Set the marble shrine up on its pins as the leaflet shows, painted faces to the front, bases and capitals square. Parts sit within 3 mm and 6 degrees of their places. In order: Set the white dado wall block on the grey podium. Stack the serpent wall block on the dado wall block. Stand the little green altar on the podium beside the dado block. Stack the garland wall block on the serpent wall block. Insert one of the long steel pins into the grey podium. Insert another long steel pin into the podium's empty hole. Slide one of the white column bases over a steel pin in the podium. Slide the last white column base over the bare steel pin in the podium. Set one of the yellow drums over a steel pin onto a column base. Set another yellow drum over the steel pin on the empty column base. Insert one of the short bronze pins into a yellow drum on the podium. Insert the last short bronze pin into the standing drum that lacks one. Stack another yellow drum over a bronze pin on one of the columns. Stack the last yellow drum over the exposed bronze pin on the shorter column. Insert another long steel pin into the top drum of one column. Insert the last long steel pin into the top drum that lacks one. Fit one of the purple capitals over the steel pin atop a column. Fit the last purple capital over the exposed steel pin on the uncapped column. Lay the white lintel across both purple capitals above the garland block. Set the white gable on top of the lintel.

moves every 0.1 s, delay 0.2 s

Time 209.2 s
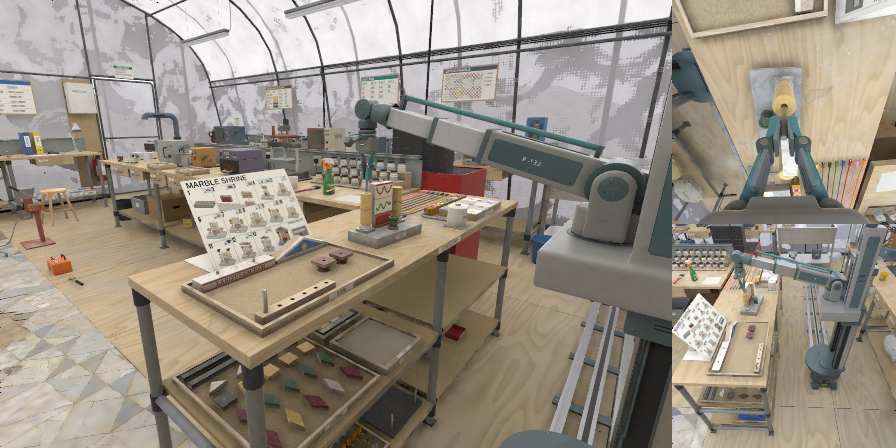C516 R532548579500600500430500571009e550498564

R500508500
R501507500
R500507500
R501507500
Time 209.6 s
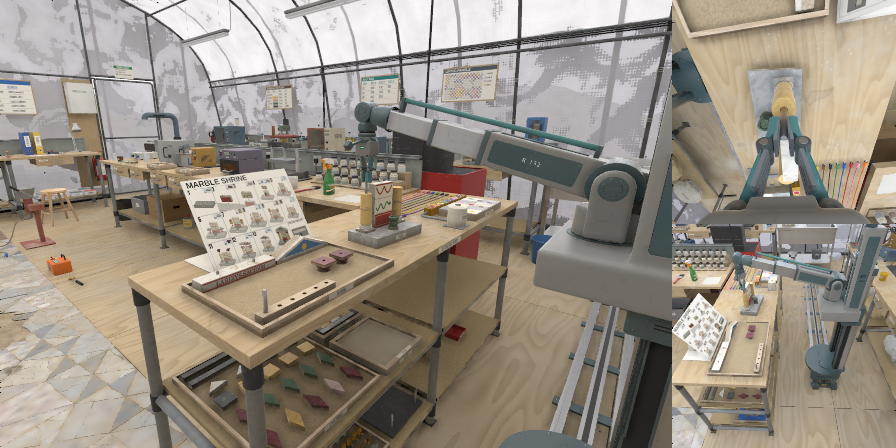C516 R531551579500600500430500571009e550500564

R500508500
R500508500
R500508500
R500507500
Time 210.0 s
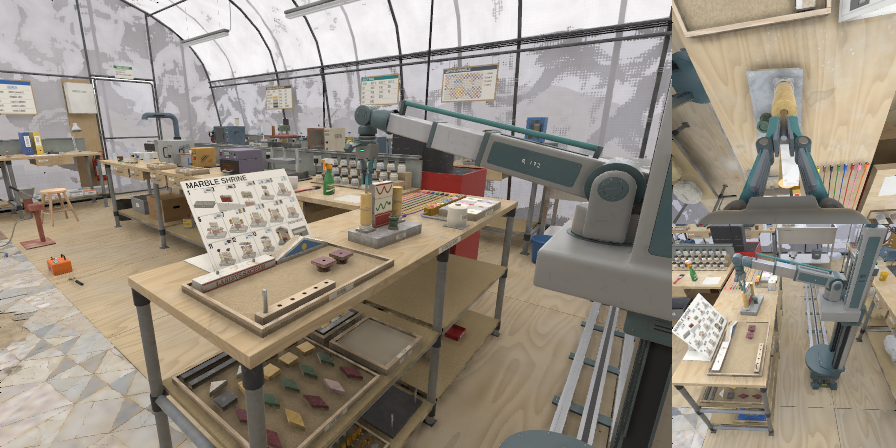C516 R532553579500600500430500571009e550502563

R500507500
R500505500
R500504500500500500513
hold
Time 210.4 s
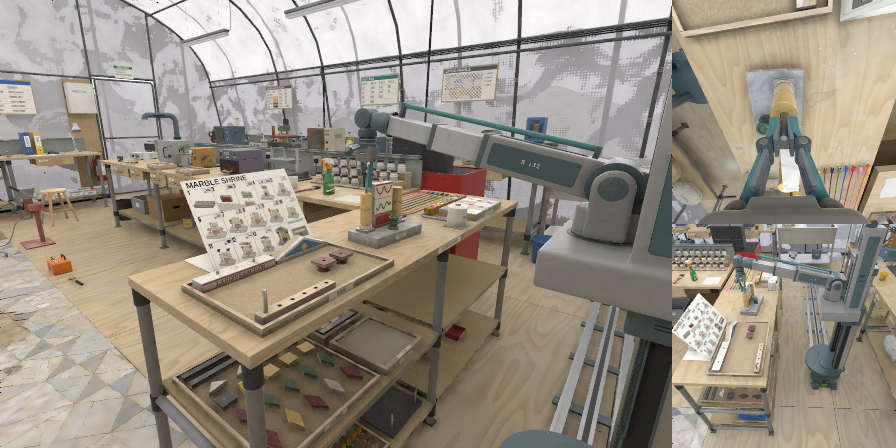C516 R532556579500600500430500571009e551504563

hold
hold
hold
hold
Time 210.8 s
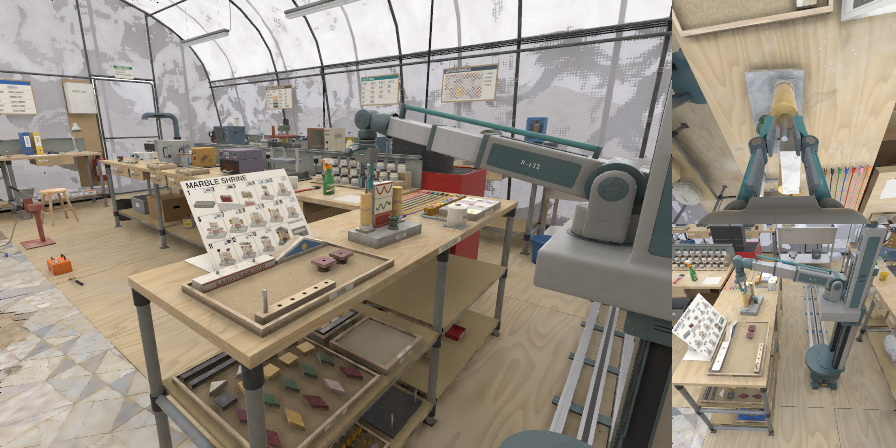C516 R532556579500600500430500571022e551505563

hold
R500492500
R500483500
R500472499
R499466497
R495466489
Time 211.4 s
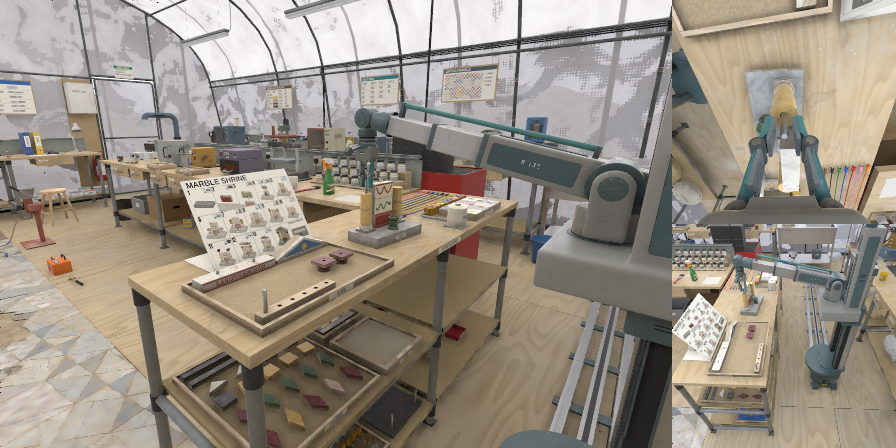C516 R532554579500600500430500571022e550501563

R490471478500499500503
R483483462500497500500
R477496449500494500500
R473506440500491500500
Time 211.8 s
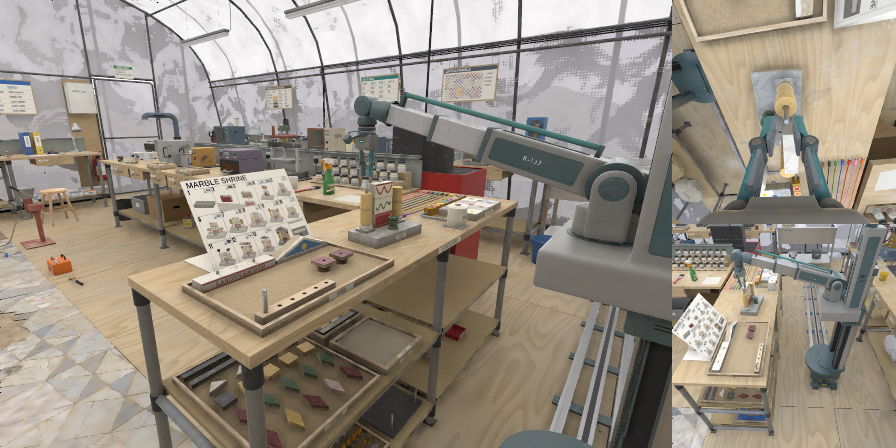C516 R530544576500600500430500571022e549494561

R471512435500489500500
R470514434499488500500
R470515433499487500500
R470515433499487500500
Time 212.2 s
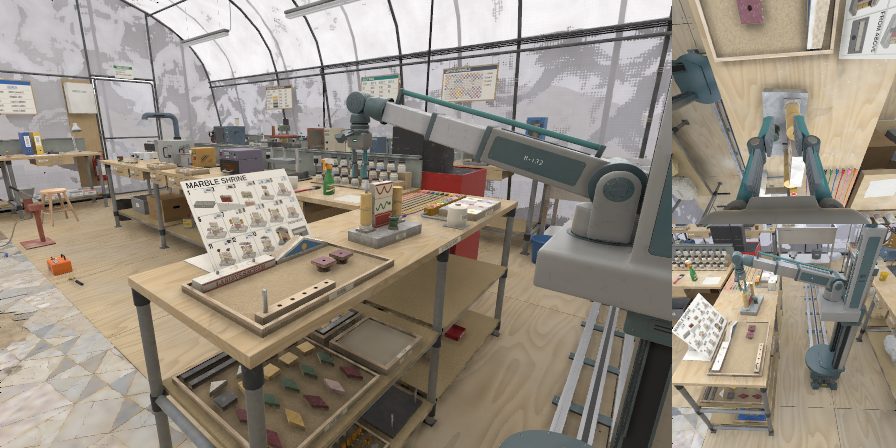C516 R522545556500600501423500564025e541495541

R470515432500487500500
R470514432500487501500
R470514433500487501500
R470515433499487501500
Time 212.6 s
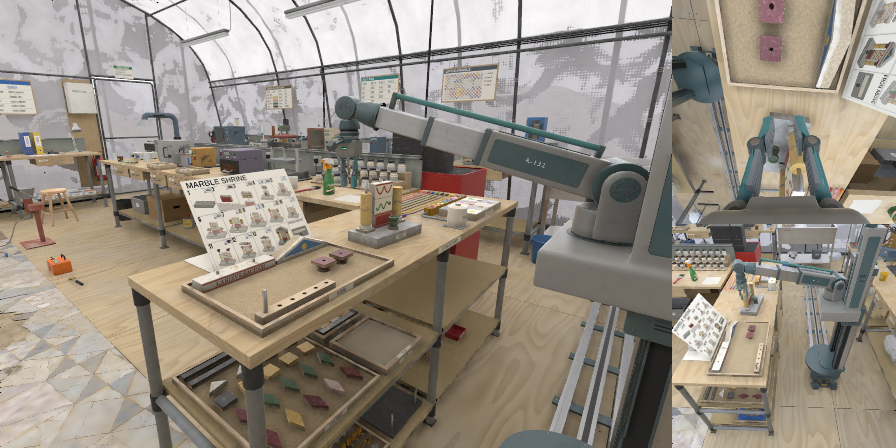C516 R513549537501600500416500554025e535498527

R470515433499487500500
R470515433499486500500
R469514433500486500500
R470515433500486500500
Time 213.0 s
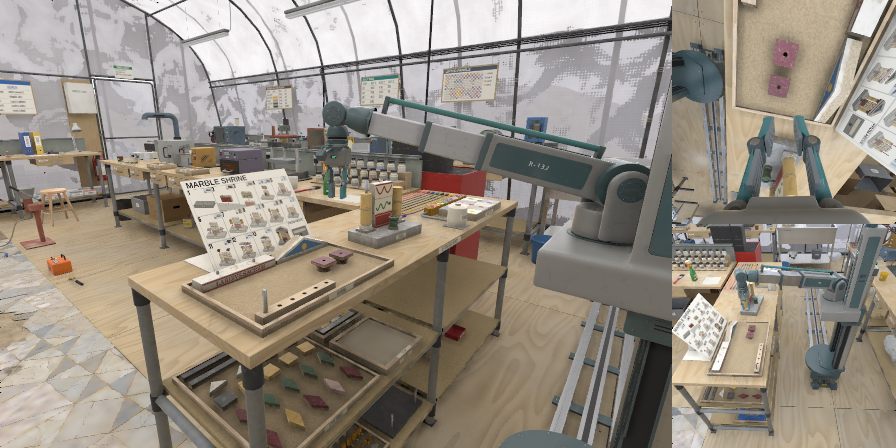C516 R503554513500600500408500539025e525503504

R470515433500487500500
R470515433499487500500
R470514433499487500500
R470514433499487500500
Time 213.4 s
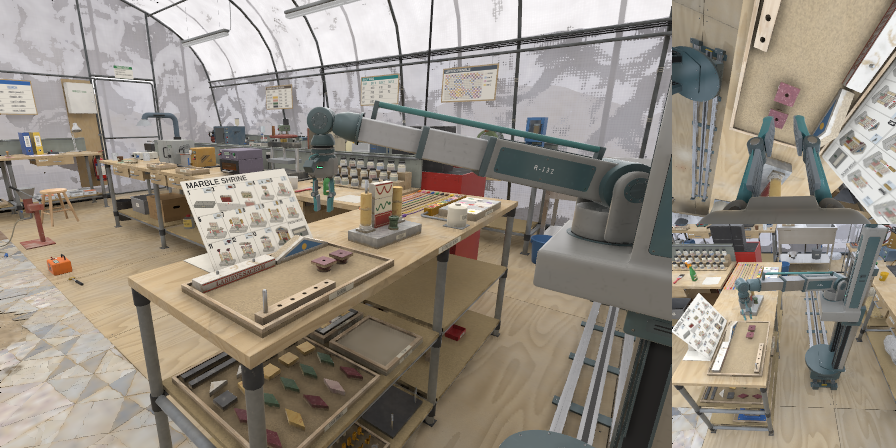C516 R495558495500600501404500527025e519507490

R470515433500487500500
R470515433500487501500
R470515433500487501500
R470515433499487500500
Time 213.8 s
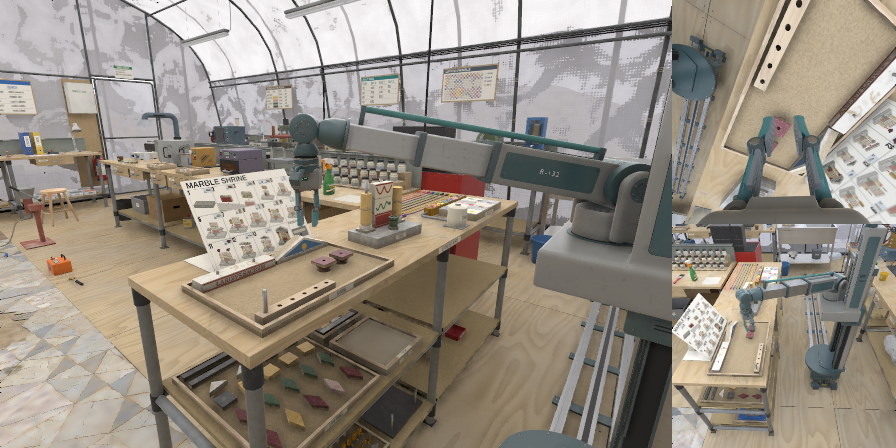C516 R484564471500600501401500511025e507511467

R470515433499488500500
R470515434499490500500
R471515436500492500500
R475517445
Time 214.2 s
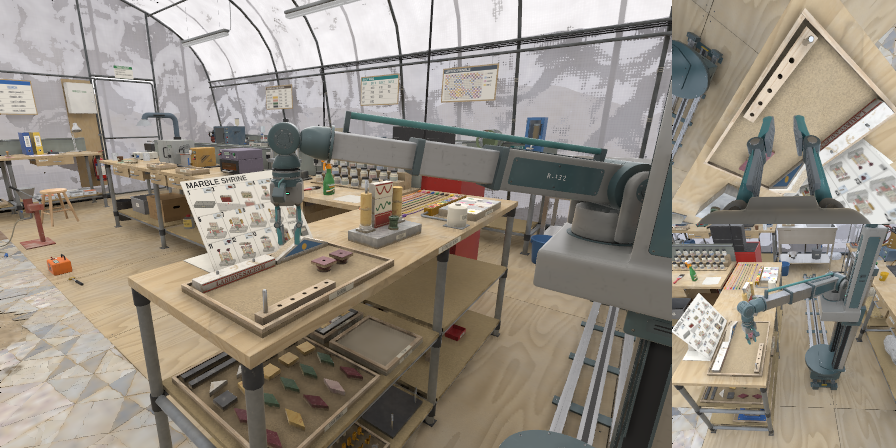C516 R476568452500600500400500498025e500514454

R480519457
R488520473
R494519485
R498516494
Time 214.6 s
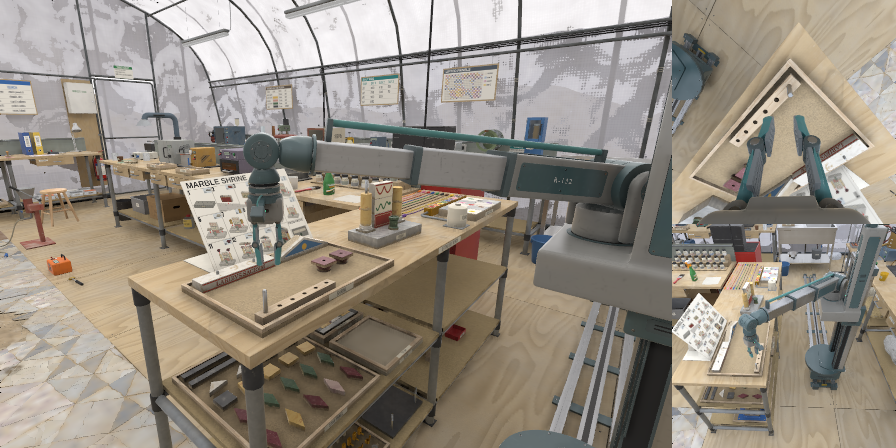C516 R467573434500600501400501492025e492519437

R499513498
hold
hold
hold
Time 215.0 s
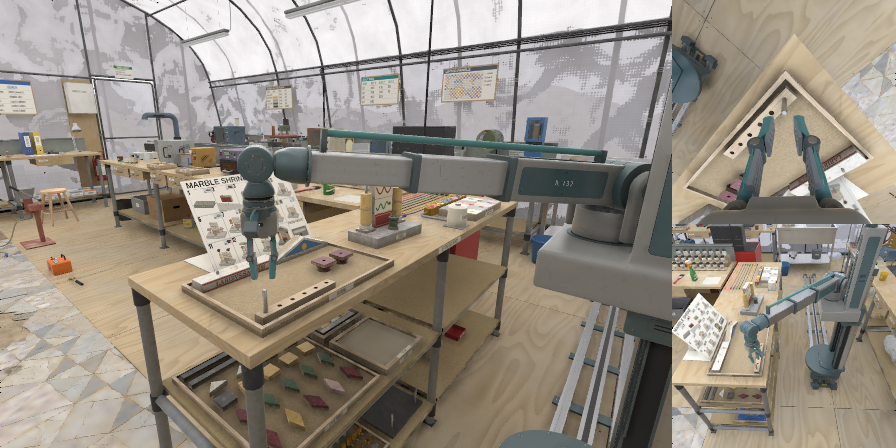C516 R466579430500600501400500491025e490524434

hold
R500507500
R500515500
R500527500
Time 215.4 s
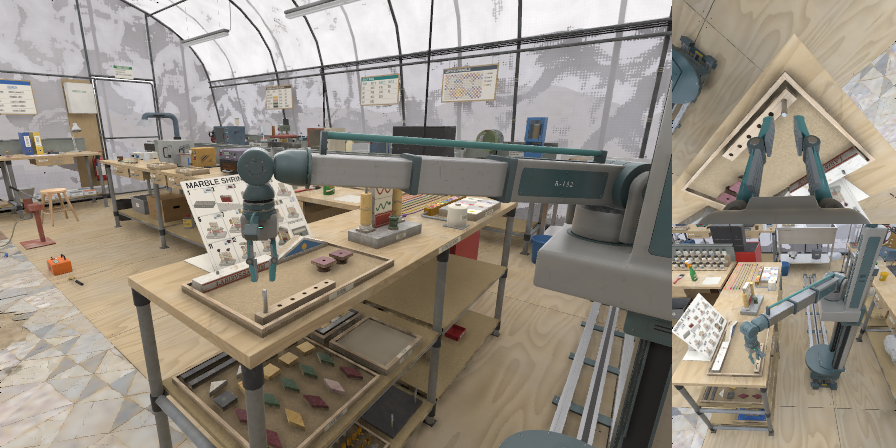C516 R466580430500600500400500491025e490524434

R500533500
R500532500
R500524500
R500515500
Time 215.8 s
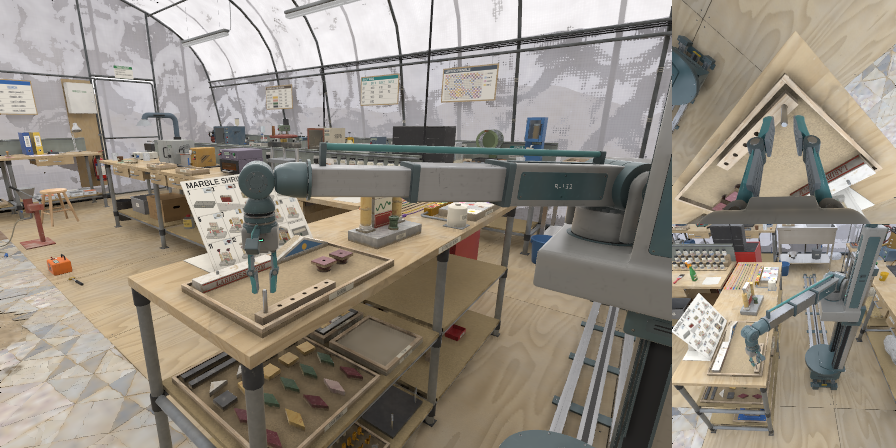C516 R466588430500600500400500491025e490530434

hold
hold
R500501500499500500475
hold
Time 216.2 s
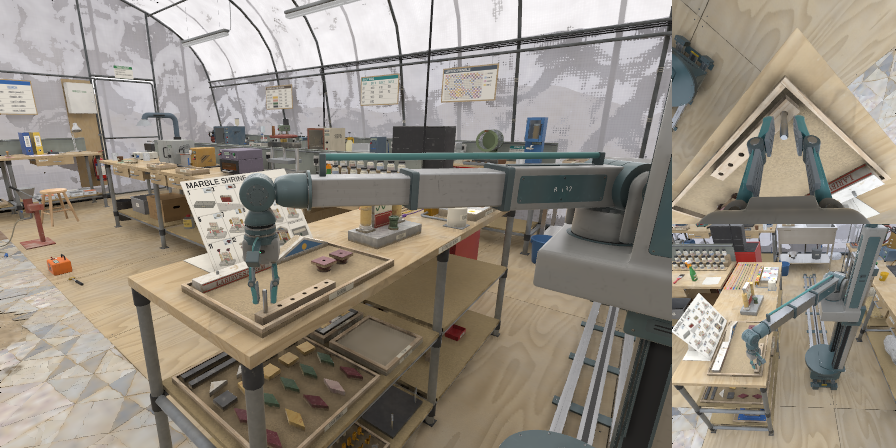C516 R466593430500600500400500491025e490536434

hold
hold
hold
hold
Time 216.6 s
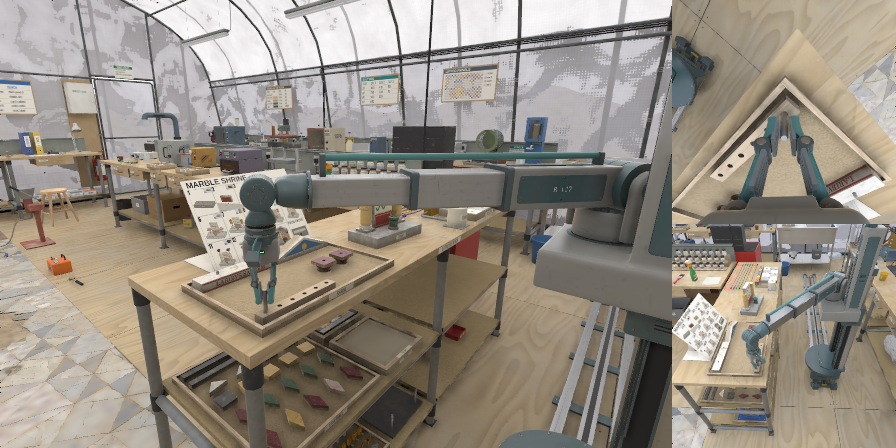C516 R466593430500600500400500491010e490536434

hold
hold
R500493500
R500486500
R500479501
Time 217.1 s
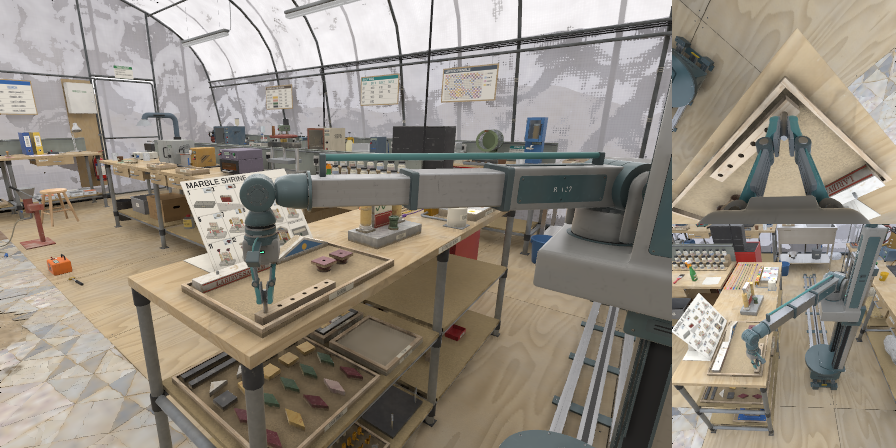C516 R466593430500600500400500491009e490536434

R502476503
R506476511
R512477522500498500500
R521479537500496500500
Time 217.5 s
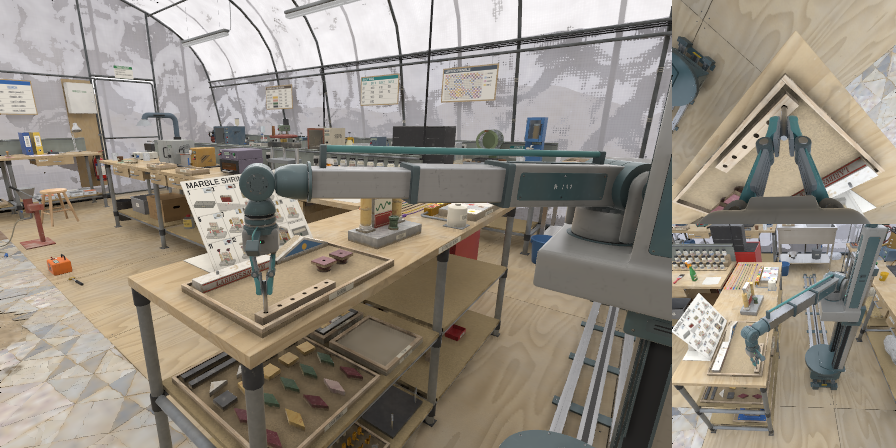C516 R466586430500600500400500491009e490531435

R528480550500492500500
R533482558501488500500
R535483562501484500500
R535483562501480500500
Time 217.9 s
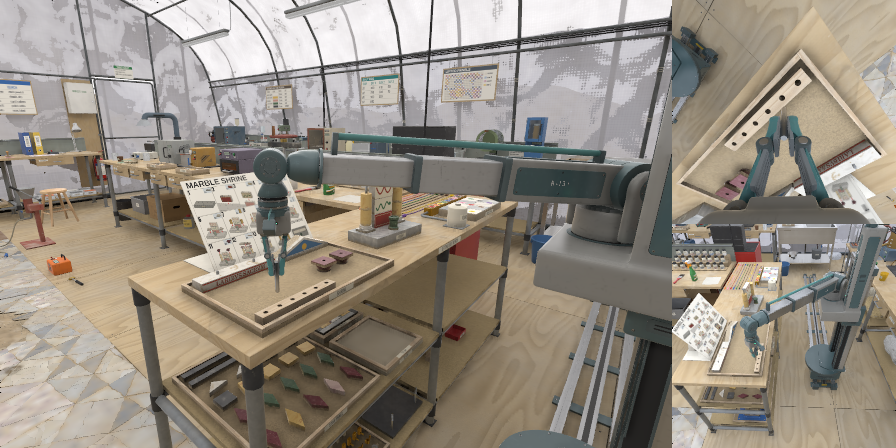C516 R472580442500600499401500486009e496525443

R535484561500477500500
R534484561500475500500
R534484561500475500500
R534484561500475500500
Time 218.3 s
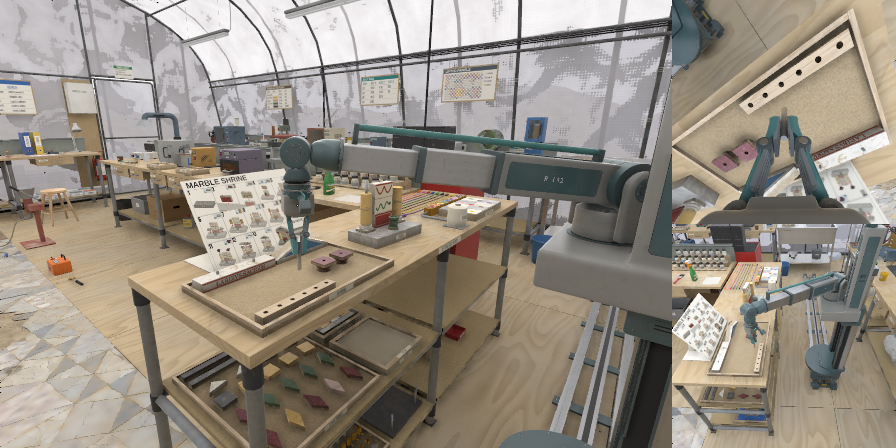C516 R485574464500600500408500462009e510520465

R535484561501474500500
R534484561501474500500
R534484561501474500500
R534484561500474499500
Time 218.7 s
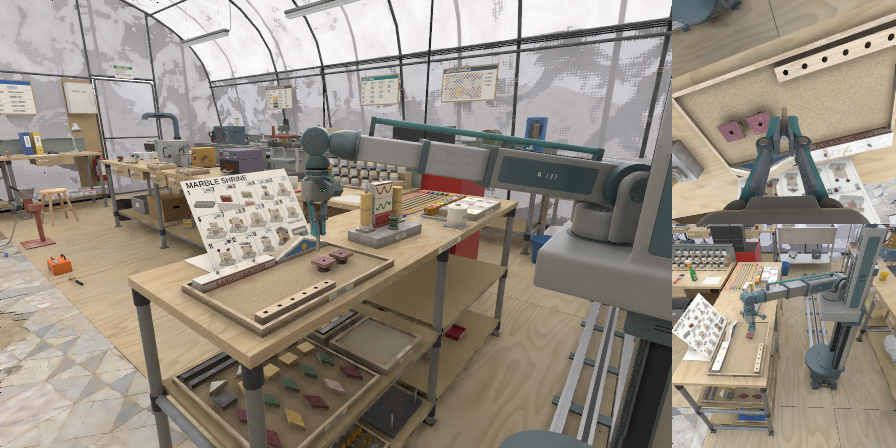C516 R494569481500600499420499440009e517517477

R534484561500474499500
R534484561500474500500
R535484560501475500500
R535484560501475500500
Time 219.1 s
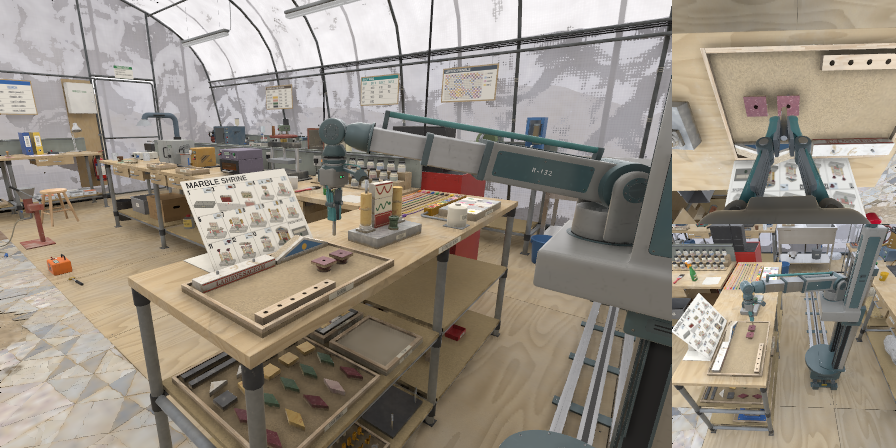C516 R504564501500600499440499420009e527512494

R535484561501474500500
R534483561501474499500
R534484561500474499500
R534484561500474499500
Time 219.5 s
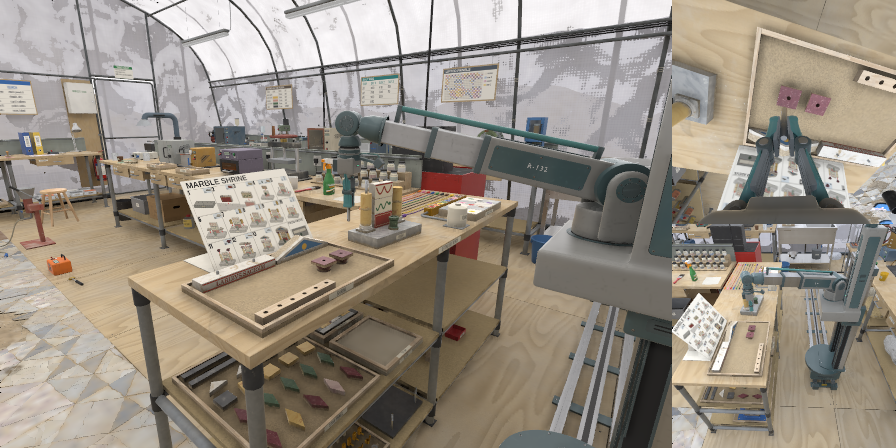C516 R517558523500600500468500405009e540507515

R534484561500474500500
R534484561501474500500
R534484560501474500500
R534484561501474500500
